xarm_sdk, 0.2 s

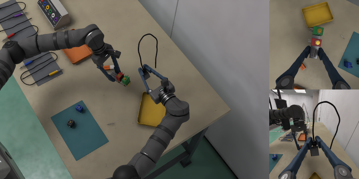R 738 87 1096, 8 99 -11, 97 -6 22, 9. L 666 204 960, 15 -41 -90, -97 -25 -4, 29. Camera 192 -492 2399, 31 36 -88, 79 -61 3
right.set_servo_cartesian([737.6, 86.8, 1096.3, 116.4, -76.1, 149.6])
right.set_gripper_position(64)
left.set_servo_cartesian([666.5, 203.8, 960.2, -177.2, -25.4, -76.5])
left.set_gripper_position(197)

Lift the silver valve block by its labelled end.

right.set_servo_cartesian([733.5, 105.1, 1085.4, 116.5, -74.9, 149.5])
right.set_gripper_position(3)
left.set_servo_cartesian([690.9, 177.2, 986.2, -168.3, -33.3, -94.9])
left.set_gripper_position(2)
